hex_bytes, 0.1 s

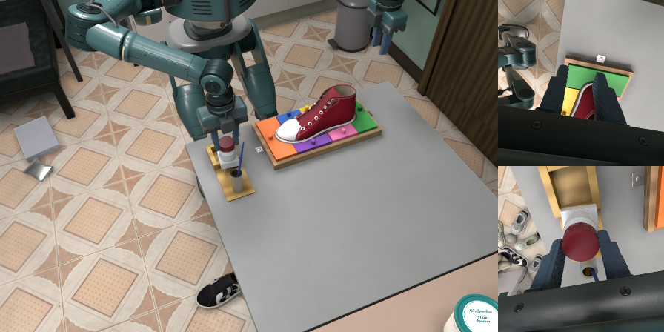R -102 805 738, 0 100 0, 93 0 36, 39. L 317 726 1000, 0 100 1, 35 1 -94, 30. Base. Camera 1647, -4 77 63, 100 6 0

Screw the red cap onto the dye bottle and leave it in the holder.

7B980482280E7EC783B1C800800800800800800BA0800800800
